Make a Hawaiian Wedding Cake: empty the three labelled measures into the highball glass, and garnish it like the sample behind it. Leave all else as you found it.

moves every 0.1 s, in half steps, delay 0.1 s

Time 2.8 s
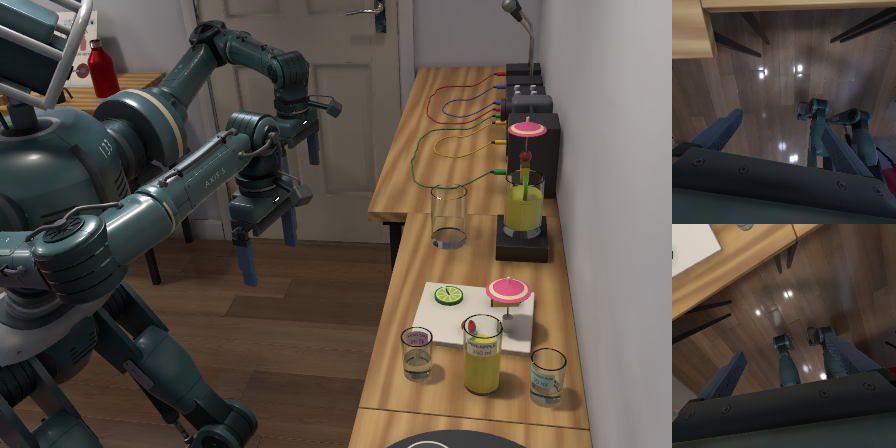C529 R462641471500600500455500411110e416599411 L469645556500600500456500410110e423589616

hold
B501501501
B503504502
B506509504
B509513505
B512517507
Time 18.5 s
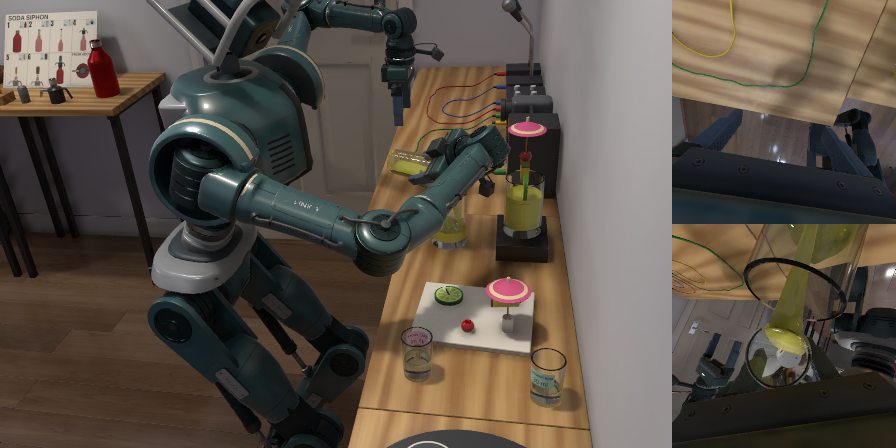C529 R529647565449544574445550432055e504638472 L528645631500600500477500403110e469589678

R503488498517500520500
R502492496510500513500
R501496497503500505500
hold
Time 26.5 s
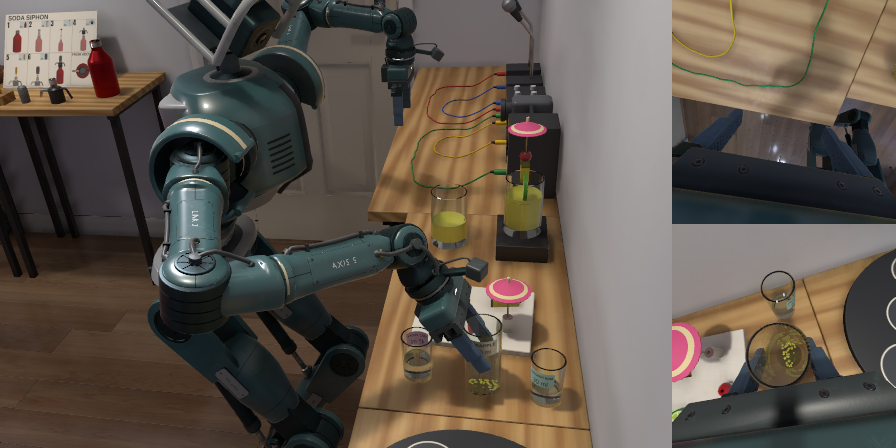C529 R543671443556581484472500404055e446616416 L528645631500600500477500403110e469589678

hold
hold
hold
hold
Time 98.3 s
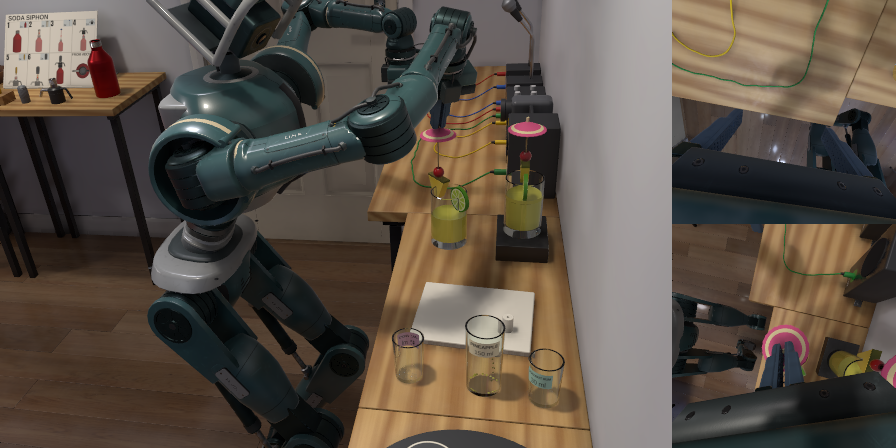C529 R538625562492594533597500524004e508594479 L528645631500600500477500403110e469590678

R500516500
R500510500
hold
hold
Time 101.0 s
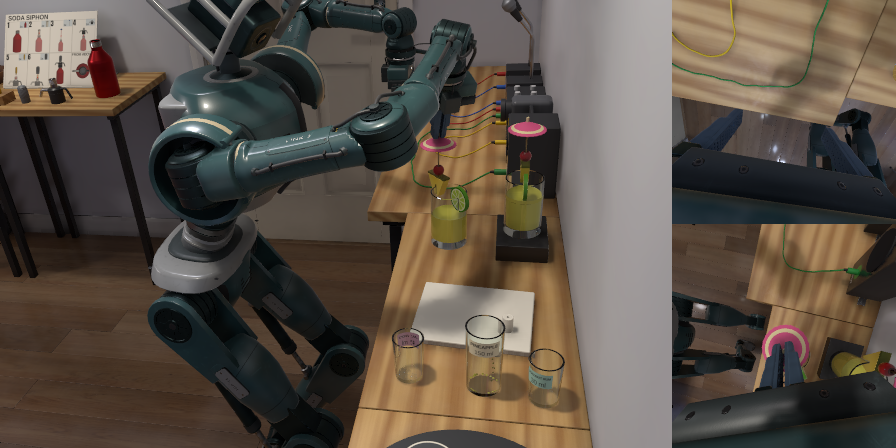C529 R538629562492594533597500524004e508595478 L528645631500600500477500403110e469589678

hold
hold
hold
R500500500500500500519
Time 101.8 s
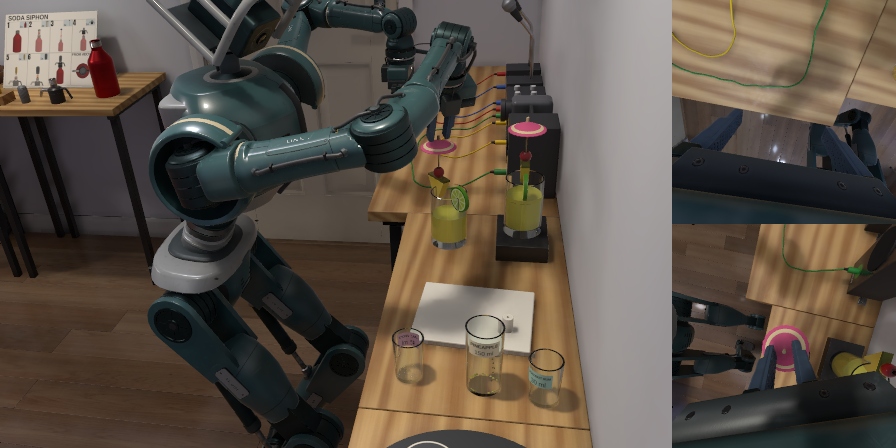C529 R539630562492594533597500524023e508596478 L528645631500600500477500403110e469589678

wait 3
R500484500500500500536
R500464500
R500442500
R500434500
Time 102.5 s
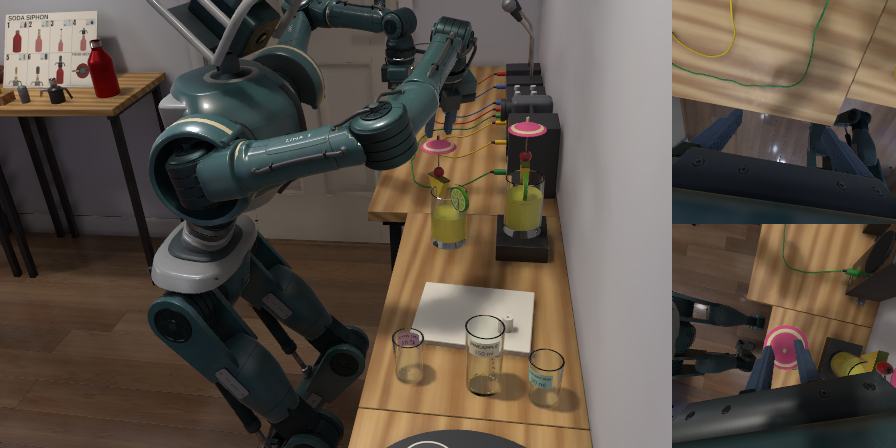C529 R538627562492594533597500524033e508594478 L528645631500600500477500403110e469589678

R500442500e492464514
R500460500
R500478500
hold
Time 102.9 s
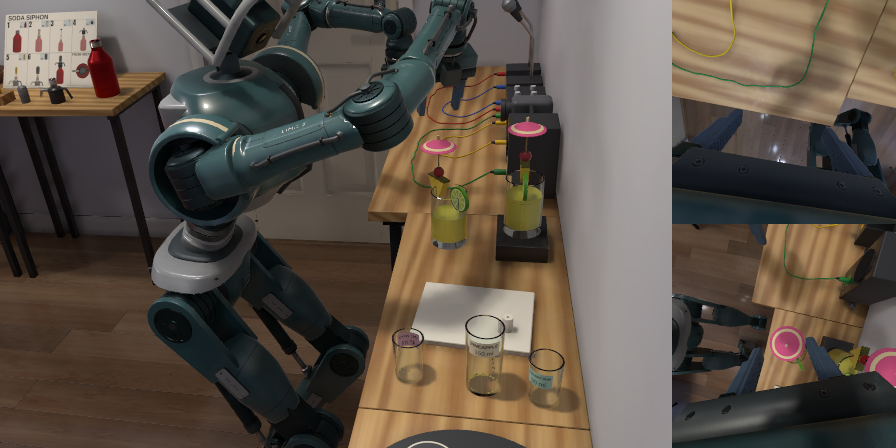C529 R538615561492594533597500524059e507587481 L527645631500600500477500403110e469590678

hold
hold
R502500499
hold
hold
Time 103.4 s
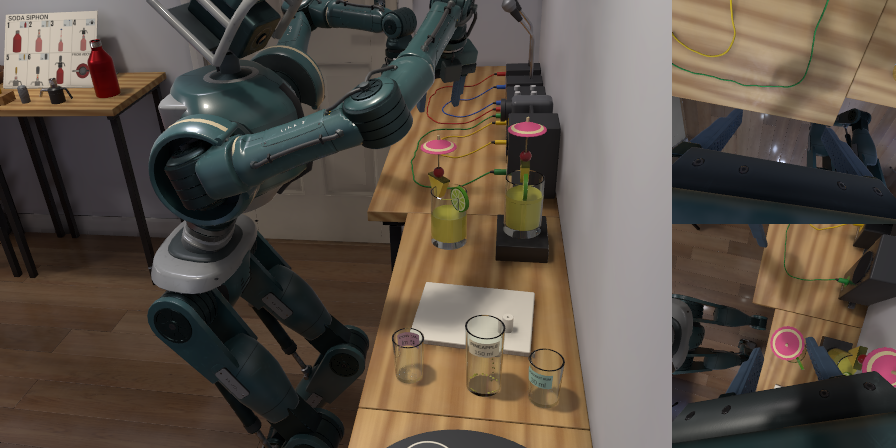C529 R538614562492594533597500524059e507587481 L528645631500600500477500403110e469590678

hold
hold
hold
hold
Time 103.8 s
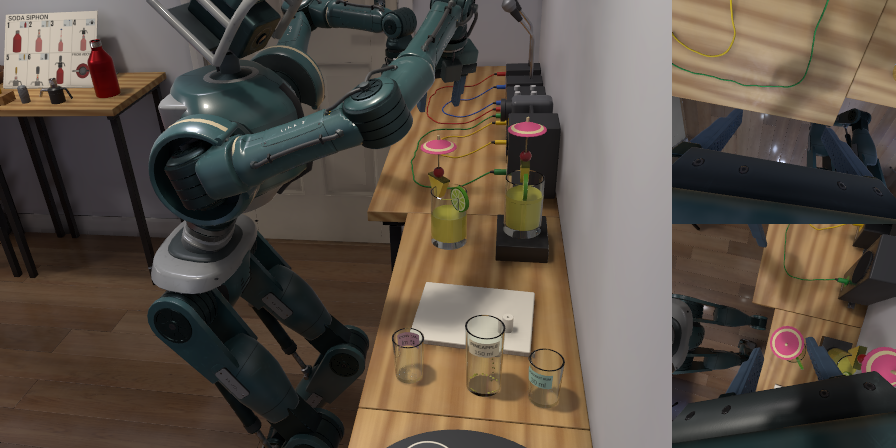C529 R539614561492594533597500524059e507587481 L528645631500600500477500403110e469590678

hold
hold
hold
hold
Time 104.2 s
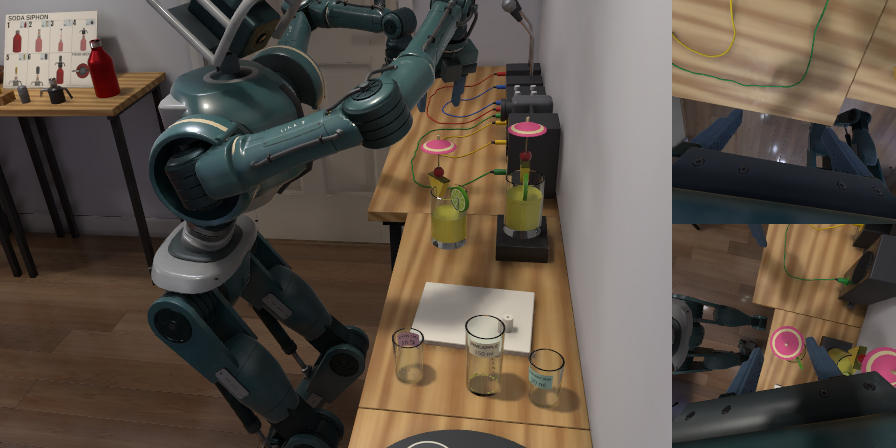C529 R539614561492594533597500524059e507587481 L528645631500600500477500403110e469590678

done
